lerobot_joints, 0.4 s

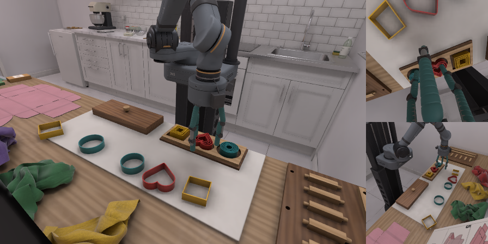R joints 15 -69 34 108 -10 44 21, 425 254 81, -1 1 -100, 35 -94 -2, 79. Torso joints 744. Camera 901 440 437, -76 -41 -50, -49 87 4
{"j1.pos": 15.1, "j2.pos": -68.5, "j3.pos": 34.4, "j4.pos": 107.6, "j5.pos": -10.0, "j6.pos": 43.7, "j7.pos": 20.7, "grip.pos": 61, "t1.pos": 743.9}

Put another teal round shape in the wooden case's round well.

{"j1.pos": 20.7, "j2.pos": -60.4, "j3.pos": 35.8, "j4.pos": 105.0, "j5.pos": -11.3, "j6.pos": 45.5, "j7.pos": 7.1, "grip.pos": 61, "t1.pos": 743.9}
